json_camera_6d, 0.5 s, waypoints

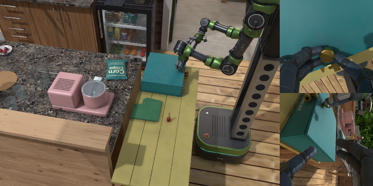R 392 -366 2174, -69 67 -26, -30 -59 -75, 35, tips 0 -27 145, 12 26 146, -12 25 146. L 307 -192 2046, -7 68 73, 69 -49 53, 17, tips 0 20 145, 12 -15 146, -12 -12 146. Base. Camera 1472, -1 -70 -72
{"right": {"position": [0.392, -0.366, 2.174], "rotation": [0.654, 0.443, -0.614, -0.299, -0.594, -0.747], "gripper": 0.035, "thumb": [0.000, -0.027, 0.145], "index": [0.012, 0.026, 0.146], "middle": [-0.012, 0.025, 0.146]}, "left": {"position": [0.307, -0.192, 2.046], "rotation": [-0.716, -0.542, 0.440, 0.695, -0.491, 0.526], "gripper": 0.017, "thumb": [0.000, 0.020, 0.145], "index": [0.012, -0.015, 0.146], "middle": [-0.012, -0.012, 0.146]}, "base": [0.000, 0.000, 0.000]}

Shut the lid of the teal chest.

{"right": {"position": [0.392, -0.367, 2.175], "rotation": [0.654, 0.442, -0.614, -0.299, -0.594, -0.747], "gripper": 0.036, "thumb": [0.000, -0.026, 0.145], "index": [0.012, 0.025, 0.146], "middle": [-0.012, 0.025, 0.146]}, "left": {"position": [0.307, -0.193, 2.046], "rotation": [-0.717, -0.542, 0.438, 0.693, -0.491, 0.527], "gripper": 0.027, "thumb": [0.000, 0.026, 0.145], "index": [0.012, -0.021, 0.147], "middle": [-0.012, -0.018, 0.146]}, "base": [0.000, 0.000, 0.000]}
